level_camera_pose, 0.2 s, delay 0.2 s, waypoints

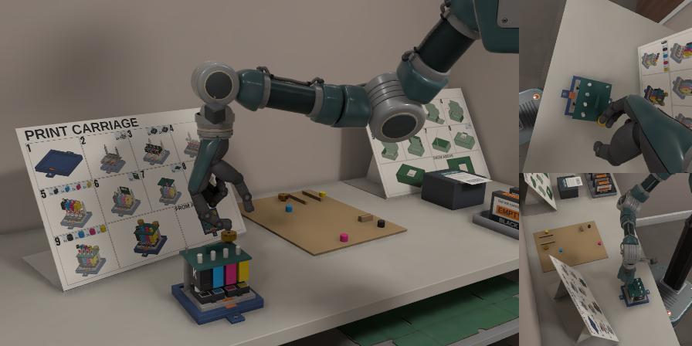R -36 307 866, 60 80 5, -80 60 -6, 31, tips 15 24 124, 24 70 126, 6 70 125, -10 40 66, -21 39 60. Base. Camera 445, 0 26 97, 100 -1 0
R491577466560580505420560494031t500500500i500500500m500500500r500500500l500500500 B500500500

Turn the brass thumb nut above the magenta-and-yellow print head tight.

R489577469535580549454560434031m500502500l499501499
